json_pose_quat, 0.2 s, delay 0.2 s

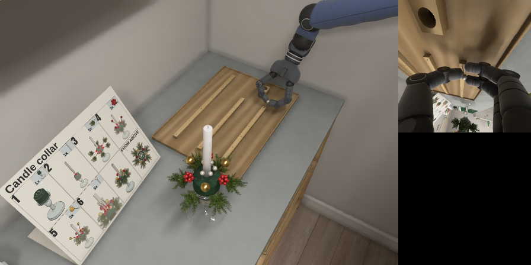R 716 -715 42, 16 49 -86, -98 1 -17, 3, tips 0 -15 158, 15 9 159, -15 13 160. Base. Camera 400 226 898, 38 -57 -73, -83 -56 0
{"arm": {"position": [0.716, -0.715, 0.042], "rotation": [0.241, -0.692, 0.670, 0.119], "gripper": 0.003, "thumb": [0.000, -0.015, 0.158], "index": [0.015, 0.009, 0.159], "middle": [-0.015, 0.013, 0.160]}, "base": [0.000, 0.000, 0.000]}

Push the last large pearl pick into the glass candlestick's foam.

{"arm": {"position": [0.714, -0.716, 0.046], "gripper": 0.000, "thumb": [0.000, -0.013, 0.157], "middle": [-0.015, 0.011, 0.159]}}
